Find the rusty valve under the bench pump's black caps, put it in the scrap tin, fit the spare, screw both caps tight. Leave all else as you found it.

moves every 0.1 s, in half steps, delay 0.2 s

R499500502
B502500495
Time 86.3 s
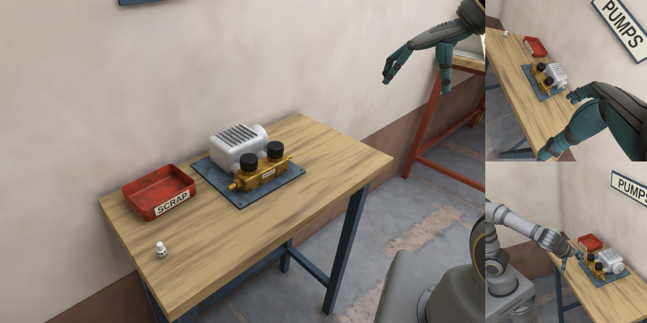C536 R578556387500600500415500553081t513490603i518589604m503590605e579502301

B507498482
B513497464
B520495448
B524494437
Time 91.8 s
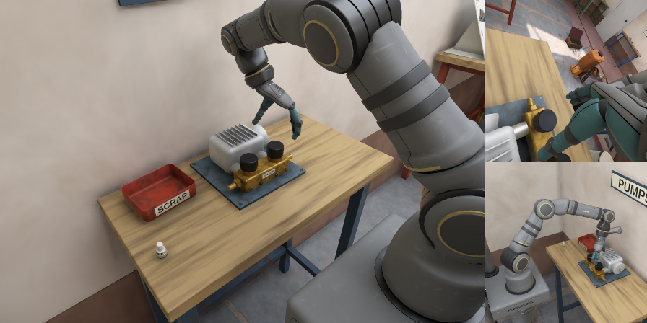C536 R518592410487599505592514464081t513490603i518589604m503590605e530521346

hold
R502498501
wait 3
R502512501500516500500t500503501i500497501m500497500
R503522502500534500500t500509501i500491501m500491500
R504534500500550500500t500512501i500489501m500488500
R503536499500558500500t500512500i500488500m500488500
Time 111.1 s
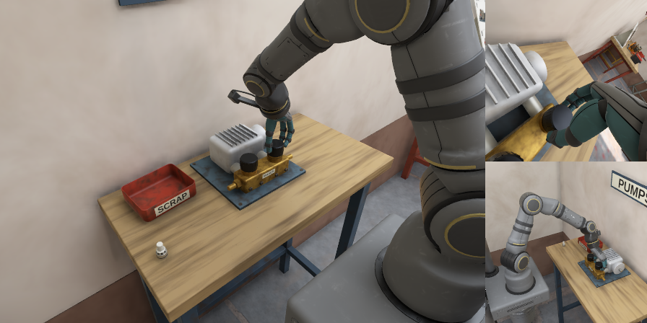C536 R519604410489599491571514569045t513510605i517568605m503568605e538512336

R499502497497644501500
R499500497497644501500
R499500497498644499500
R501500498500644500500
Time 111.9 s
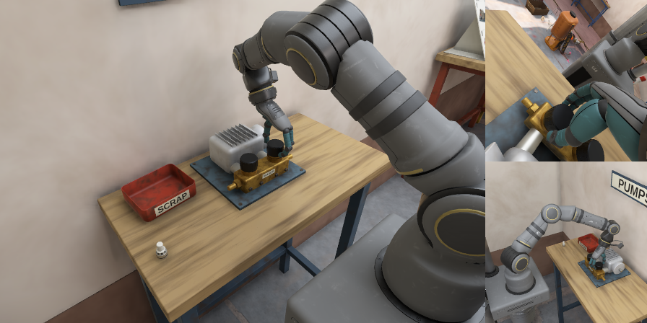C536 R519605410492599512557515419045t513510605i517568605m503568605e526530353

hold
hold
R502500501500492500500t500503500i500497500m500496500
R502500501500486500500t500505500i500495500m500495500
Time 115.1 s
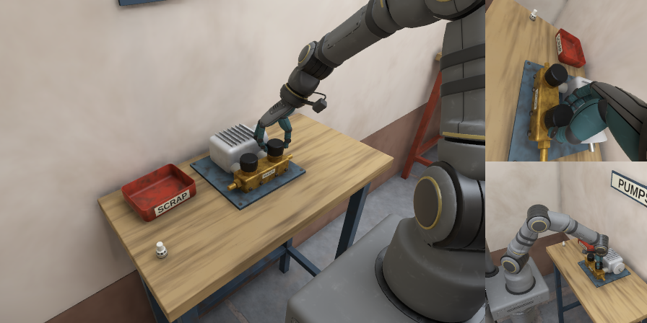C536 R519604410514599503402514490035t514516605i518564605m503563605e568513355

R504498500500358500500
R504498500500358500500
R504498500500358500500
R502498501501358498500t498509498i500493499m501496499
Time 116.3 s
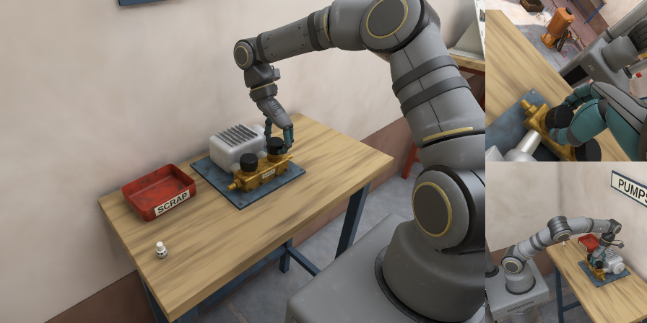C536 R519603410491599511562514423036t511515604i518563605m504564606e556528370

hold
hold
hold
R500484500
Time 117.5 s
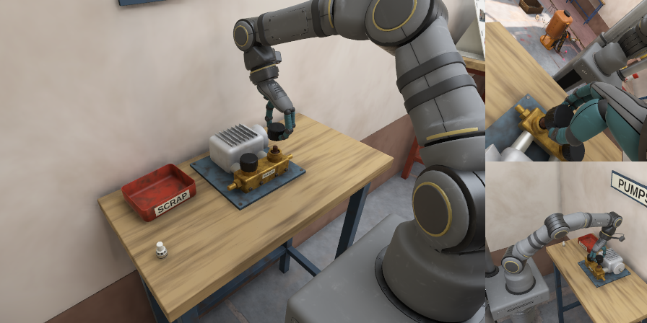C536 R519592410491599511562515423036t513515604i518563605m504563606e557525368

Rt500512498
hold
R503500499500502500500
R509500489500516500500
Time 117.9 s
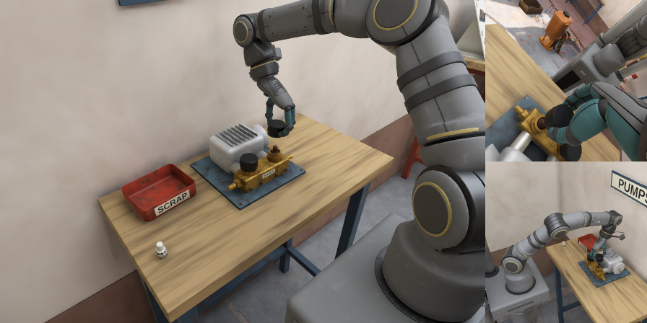C536 R519591410491599511562514422036t514515604i517563605m504563605e557525367

R518500476500534500500
R530500460500550500500
R537502447500558500500
R547504435498564499500
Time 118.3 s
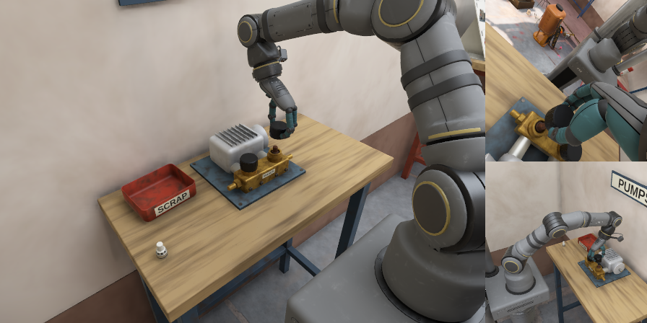C536 R521591408492599512552515416036t513515604i517563605m504563605e558523367

R553512427498568499500
R553530427498570499500
R547552437500570500500
R532570456500570500500
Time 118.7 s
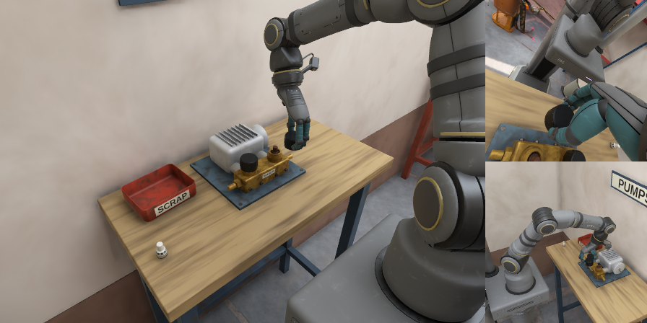C536 R529593397498599514517514402036t513515604i517563605m504563605e565515358

R518580476499570502500
R506580490497566501500
R502576497497562501500
R500566500500552500500
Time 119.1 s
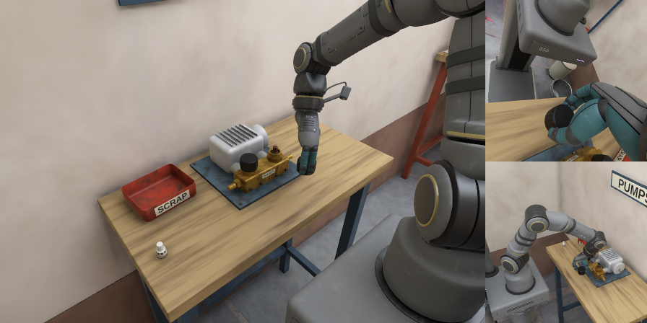C536 R534605389504599514475515404036t513515604i517563605m504563605e569511352

R502558501500542500500
R499548502500526500500
R500540500
R497528501
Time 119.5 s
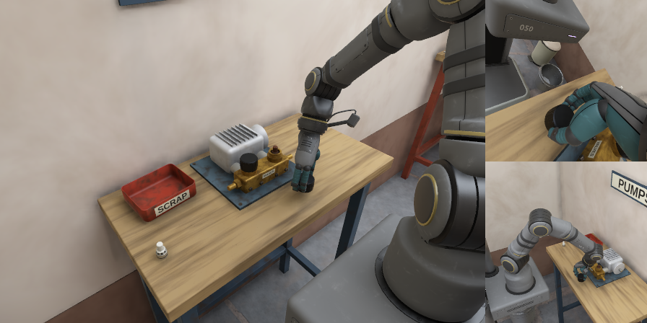C536 R535616389508599512448514416036t513515604i517563605m504563605e571514356

R500520500
hold
hold
hold
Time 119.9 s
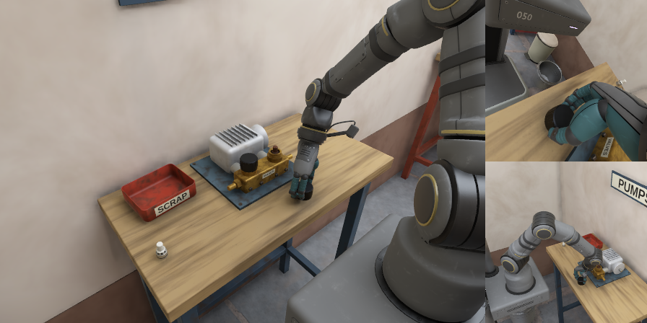C536 R535622389508599511445514418036t513515604i517563605m504563605e571516360

Rt500509499i500494499m500497500
Rt500503500i500498500m500499500
Rt500499500i500501500m500501500
Rt500499500i500502500
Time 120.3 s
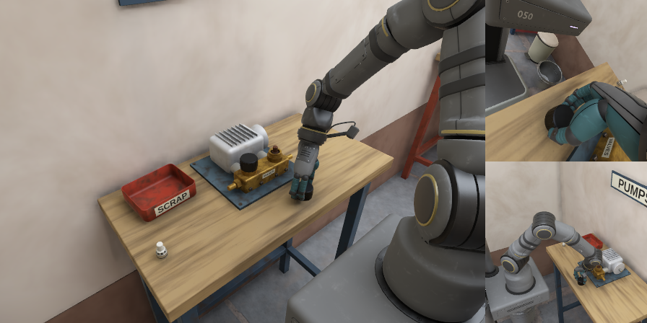C536 R535622389508599511445514417036t513515604i517563605m503563605e571516360

Rt500499500i500502500m500502500
Rt500498500i500503500m500503500
Rt500495500i500506500m500506500
Rt500493500i500507500m500507500
hold
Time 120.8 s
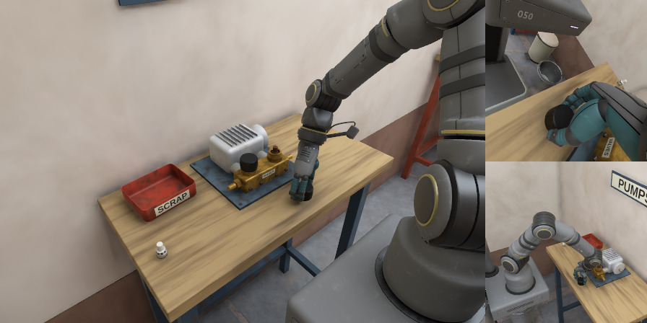C536 R535622389508599511445514417042t513512604i517566605m503566605e571516360

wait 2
Rm500501500
R499496502
R499484502
R499470502
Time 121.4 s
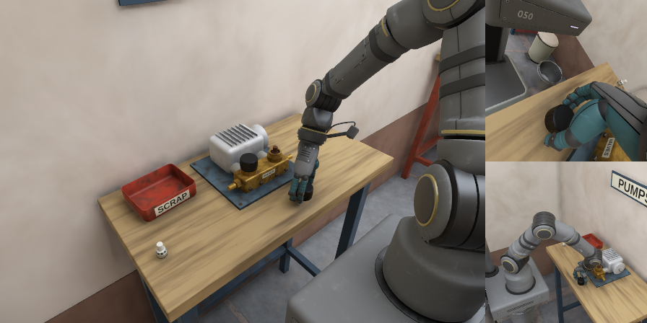C536 R535622389508599511445514417054t513506604i517572605m503572605e571516360

R500452500
R500440500
R500436500
R500440500
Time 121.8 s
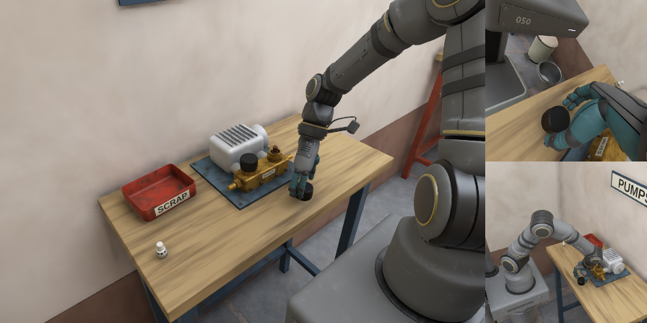C536 R535618389508599511445514417055t513505604i517572605m503573605e571515357

R500460500
hold
hold
hold
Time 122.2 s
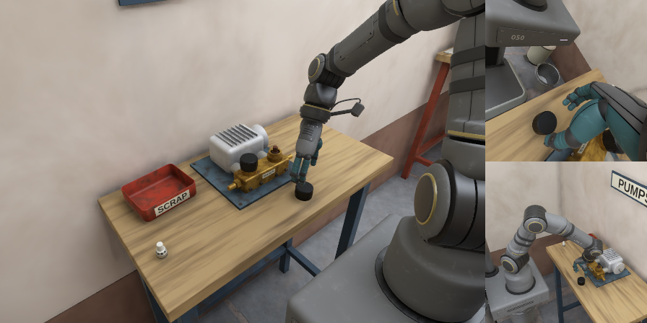C536 R535607389508599512445514418055t513505604i517572605m503573605e571510351

hold
hold
R499500502
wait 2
Ri500501500m500499500
Rt500497501i499505501m500491498
Rt499491500i497511500m501472483
Rt500486499i496514499m501467467
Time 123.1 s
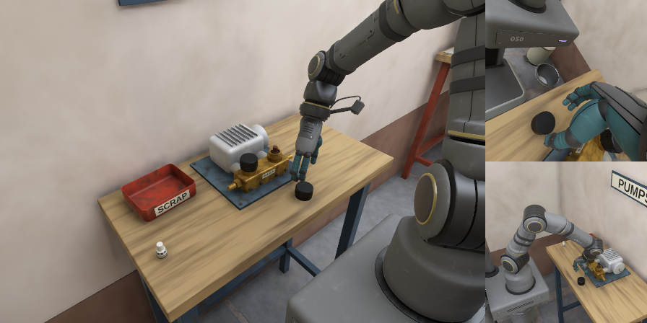C536 R534607389508599511445514417055t513505604i517572605m503572605e571510351

Rt500487498i496511498m501475465
Ri498506498
Rm501497490
Rm501499494
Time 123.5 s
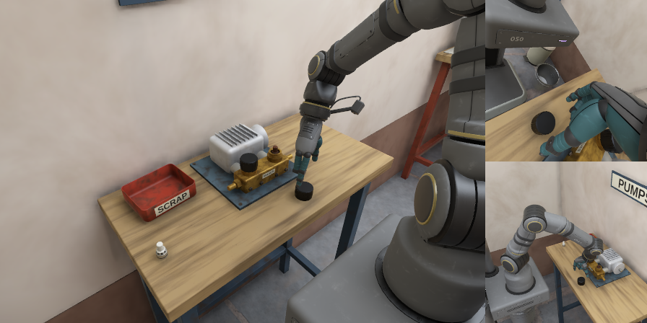C536 R534607389508599511445514417058t513493604i514587605m504539576e571510351

hold
R499492502t500509500i500495500m500500497
R499480502496500502500t500513496i500490493
R497462505495500504500t500516489i500490490
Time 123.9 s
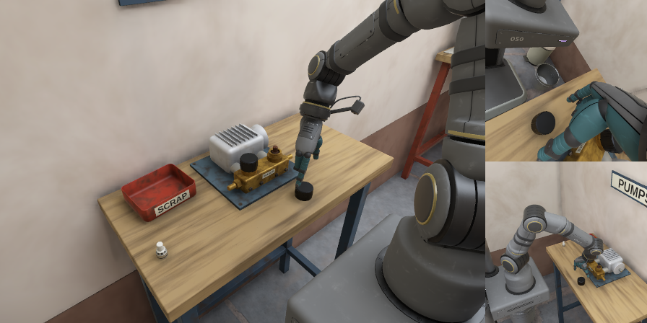C536 R534607389508599511445514417059t513489603i513585605m505536564e571510351

R493448512493500505500t500513487i500493488
R481448526493500505500t500511490i500493489
R467458546493500505500t501511495i501490494
R456476558493500505500t501510498i501489497
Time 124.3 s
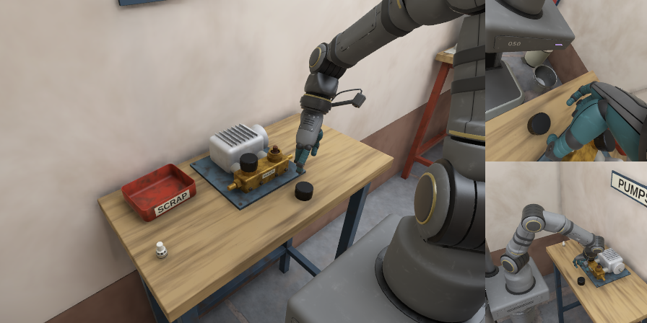C536 R534602390506599509445511417036t513507595i513573597m505536563e571510350

R453492565492500507500t501510500i501490500
R454504561492500507500t500501500i500499500
R459508555492500507500t500501500i500498499m500500498
R464510546493502505500t499498500i500496500m500500499
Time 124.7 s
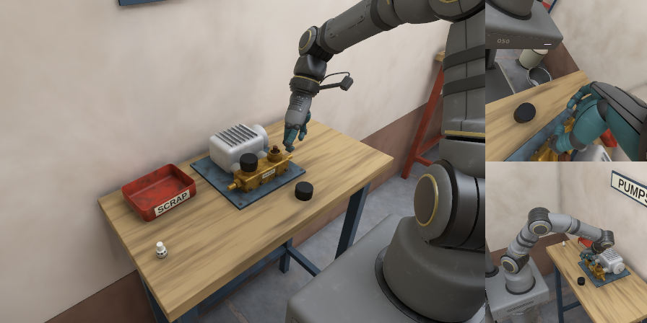C536 R527596398503600504445505417018t514518590i514561592m505536563e570514357

R471508539493502505500t500501500
R477506533493500505500t500503500m500500501
R482504527494500506500t501504500
R489504519495500504500t500502499i500497499m500501500
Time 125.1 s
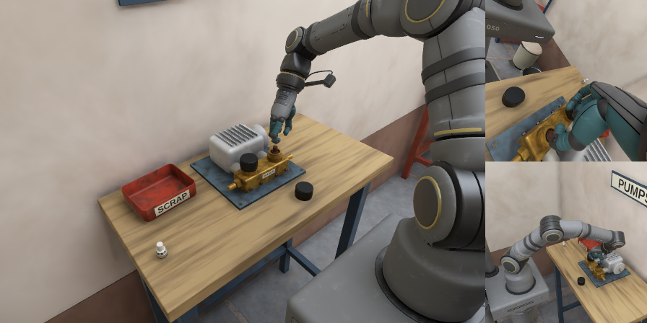C536 R521598406500600499444499417016t513519591i514557592m505536562e568523367

R494502510t501500500i500500499
Rt500500499i500498499
Rt501501500i500501500m500500501
Rt500501500
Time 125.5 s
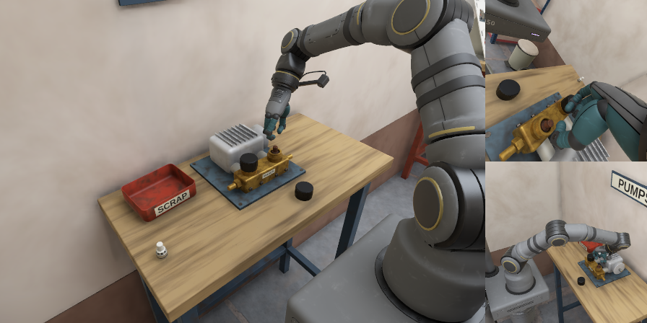C536 R518599410497600496444495417012t514522590i515555591m505537562e566527371

hold
R500506500
R500520500
R499536497
R499544497
R500542500
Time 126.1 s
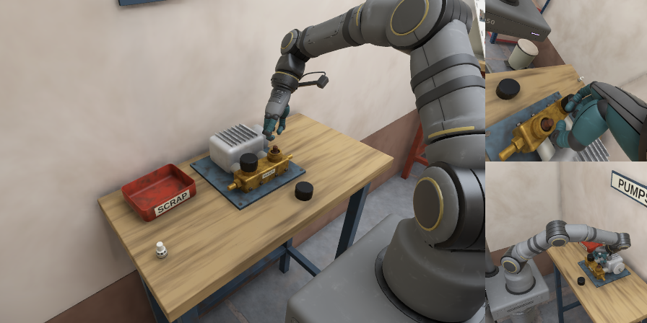C536 R518600410497600496444495417011t514523590i515556591m505537563e566528371

R500536500
R500526500499500502500
R500514500
hold
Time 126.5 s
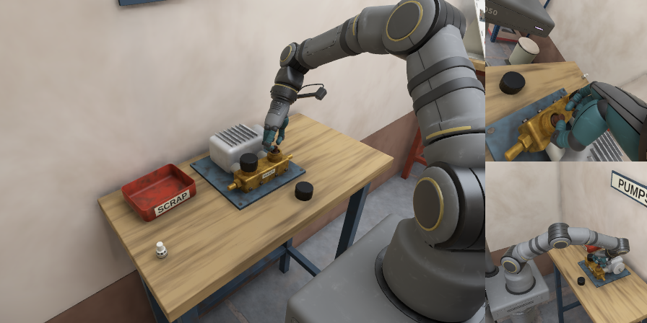C536 R518607410497600496444495417011t514523590i515556591m505537563e566530373

hold
hold
Rt500505500i500496500
hold
Ri500495500
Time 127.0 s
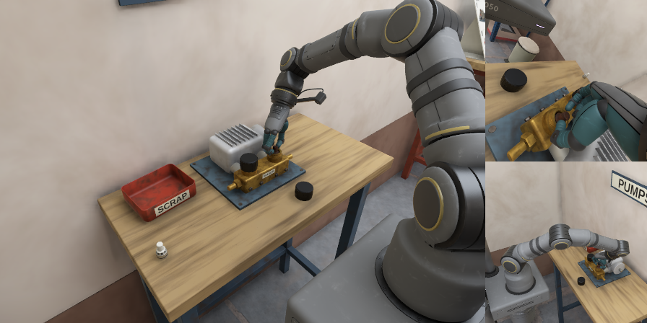C536 R518609410497600495444494417011t514523590i515556591m505537563e566531374

Ri500495500
Rt500497500i501495500
Ri501495500
Ri501495500
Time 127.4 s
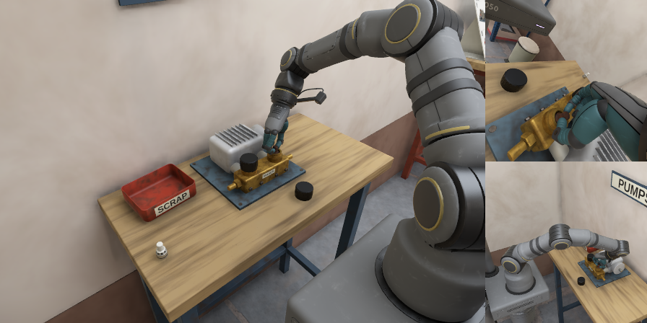C536 R518609410497600495444494417005t514527590i515550592m505537563e566531374

Rt500503499i500497498m500500499
Rt501511495i501492494m500500497
Rt502518491i503486489
Rt502517491i503485489m500500497
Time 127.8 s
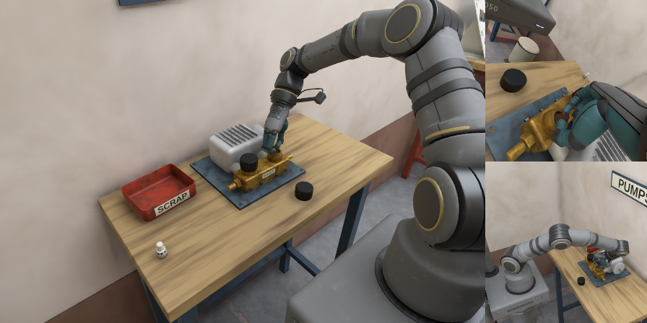C536 R518609410497600495444494417004t514525590i516547591m505537562e566531374

Rt503518491i504483489m500500497
hold
Rt502518490m500500497
Ri504483488
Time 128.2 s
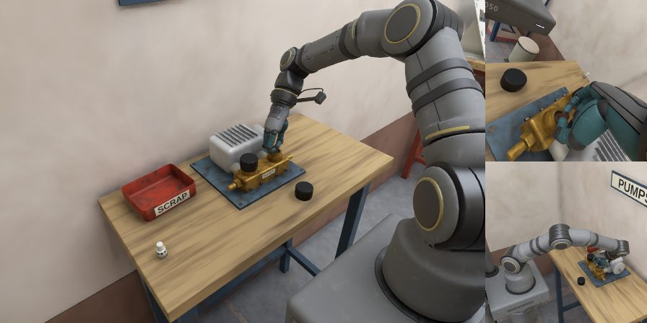C536 R518609410497600495444494417002t515527590i516547592m505537558e566531374

hold
Ri504483487m500500498
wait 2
R500500500501500498500m500501498
R500496500
R500494500
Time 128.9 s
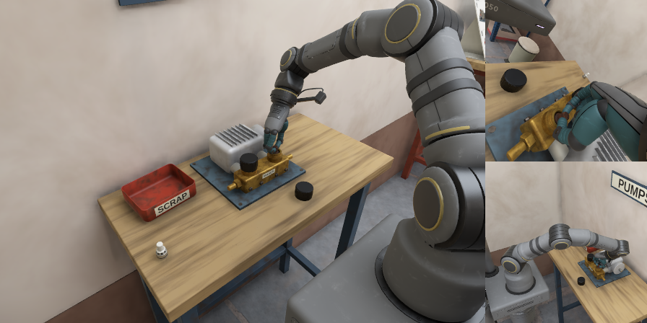C536 R518609410497600495444494417002t514527590i516547592m505537554e566531374

R500488500
R500482500
R500476500
R500472500
